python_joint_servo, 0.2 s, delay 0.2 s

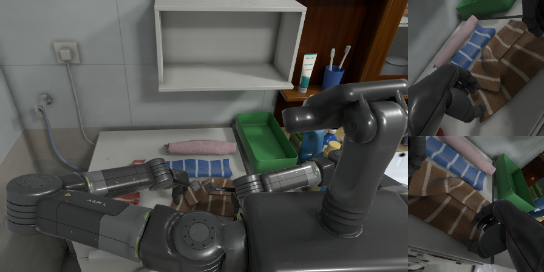R joints 74 1 -93 111 34 -109 110, 366 84 37, 5 0 -100, 99 -13 5, 30, tips 15 25 125, 21 69 125, 4 70 126, -12 70 121, -28 72 110. L joints 103 75 -122 127 48 -39 48, 410 263 37, 4 -2 -100, -92 39 -5, 30, tips 15 -25 125, 21 -69 125, 4 -69 126, -12 -70 121, -28 -72 110. Torso joints 292. Base. Camera -301 249 786, 81 -7 -58, -6 -100 3
right.servo_j([1.293, 0.022, -1.631, 1.932, 0.596, -1.901, 1.915])
right.gripper.move(0.030)
right.move_thumb(0.015, 0.025, 0.125)
right.move_index(0.021, 0.069, 0.125)
right.move_middle(0.004, 0.070, 0.126)
right.move_ring(-0.012, 0.070, 0.121)
right.move_little(-0.028, 0.072, 0.110)
left.servo_j([1.793, 1.306, -2.125, 2.212, 0.845, -0.688, 0.842])
left.gripper.move(0.030)
left.move_thumb(0.015, -0.025, 0.125)
left.move_index(0.021, -0.069, 0.125)
left.move_middle(0.004, -0.069, 0.126)
left.move_ring(-0.012, -0.070, 0.121)
left.move_little(-0.028, -0.072, 0.110)
torso.move(0.292)
base.move(0.000, 0.000, 0.000)

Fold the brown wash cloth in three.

right.servo_j([1.291, 0.028, -1.637, 1.934, 0.591, -1.888, 1.906])
right.gripper.move(0.029)
left.servo_j([1.784, 1.317, -2.123, 2.222, 0.825, -0.698, 0.867])
left.move_thumb(0.015, -0.024, 0.124)
left.move_middle(0.004, -0.069, 0.125)
